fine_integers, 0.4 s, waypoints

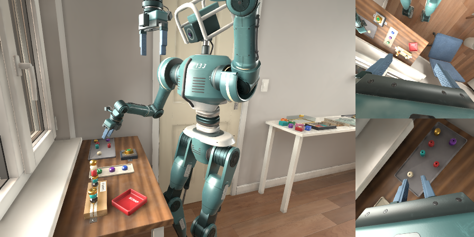R 361 -420 884, 27 -43 -86, -86 -51 -2, 33. L 351 37 1335, 0 0 -100, 0 100 0, 110. Base. Camera 751 637 1287, -64 -72 -26, -75 65 4
36130,-41953,88381,24430,-14004,6738,3318,35064,3656,133490,23,-31410,25,11000,0,0,0

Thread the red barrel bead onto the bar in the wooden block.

31403,-50997,82406,23906,-14560,6708,3318,35061,3649,133521,19,-31412,18,11000,1,-2,-1
